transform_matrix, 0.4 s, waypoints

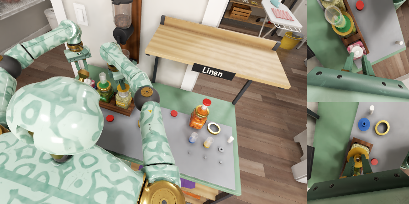R 584 68 188, 10 -18 -98, -86 -51 0, 22. L 588 292 210, -9 -12 -99, -76 65 -1, 25. Base. Camera -1 -193 802, 65 10 -75, 27 -96 11
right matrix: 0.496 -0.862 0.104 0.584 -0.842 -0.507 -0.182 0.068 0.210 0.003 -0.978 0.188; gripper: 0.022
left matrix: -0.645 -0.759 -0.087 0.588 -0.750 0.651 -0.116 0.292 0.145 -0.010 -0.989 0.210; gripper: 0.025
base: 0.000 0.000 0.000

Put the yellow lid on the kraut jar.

right matrix: 0.605 -0.778 0.172 0.583 -0.729 -0.628 -0.273 0.069 0.320 0.039 -0.947 0.171; gripper: 0.000
left matrix: -0.645 -0.759 -0.086 0.589 -0.750 0.651 -0.116 0.291 0.144 -0.010 -0.989 0.210
